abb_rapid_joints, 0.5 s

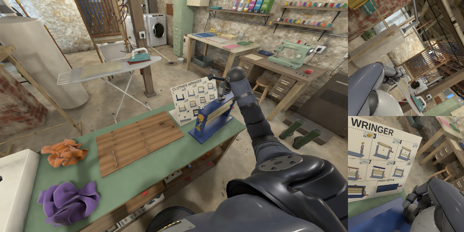R joints 23 46 10 100 24 -97 32, 524 -533 279, -1 0 -100, 76 -65 -1, 27, tips 15 16 124, 18 72 125, 6 43 74, -10 40 66, -21 40 59. L joints -22 14 42 138 81 -37 56, 417 342 419, 67 -72 17, -73 -68 -3, 96, tips 15 12 123, 21 -106 124, 4 -106 125, -13 -107 122, -28 -104 102. Torso joints 779. Base. Head -26 46. Camera 127 -33 712, 63 -30 -72, -43 -90 0
T_ROB_R: MoveAbsJ [23.2,46.4,9.7,99.8,24.0,-97.0,31.9], vmax, fine, tool0;
T_ROB_R: g_MoveTo 27.0;
T_ROB_R: Set_thumb [15.2,15.6,124.0];
T_ROB_R: Set_index [17.6,71.7,125.0];
T_ROB_R: Set_middle [6.3,43.5,74.1];
T_ROB_R: Set_ring [-9.7,40.0,66.2];
T_ROB_R: Set_little [-21.2,39.5,59.3];
T_ROB_L: MoveAbsJ [-21.8,13.9,42.2,138.5,80.9,-37.2,55.9], vmax, fine, tool0;
T_ROB_L: g_MoveTo 96.0;
T_ROB_L: Set_thumb [15.0,12.0,123.1];
T_ROB_L: Set_index [21.1,-105.6,124.2];
T_ROB_L: Set_middle [4.0,-106.2,125.3];
T_ROB_L: Set_ring [-12.5,-106.9,121.5];
T_ROB_L: Set_little [-28.1,-104.4,102.2];
Set_torso [779.0];
Set_base [0.0,0.0,0.0];
Set_head [-25.8,45.7];

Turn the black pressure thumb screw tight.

T_ROB_R: MoveAbsJ [11.3,49.0,21.7,105.3,38.1,-92.6,16.5], vmax, fine, tool0;
T_ROB_R: g_MoveTo 29.9;
T_ROB_R: Set_thumb [15.1,15.4,124.0];
T_ROB_R: Set_index [15.1,76.1,125.3];
T_ROB_R: Set_middle [6.3,43.7,73.6];
T_ROB_R: Set_ring [-9.7,40.0,65.9];
T_ROB_R: Set_little [-21.4,39.6,58.9];
T_ROB_L: MoveAbsJ [-21.5,14.2,42.0,137.7,81.0,-37.1,55.8], vmax, fine, tool0;
Set_base [-0.4,0.0,-0.3];
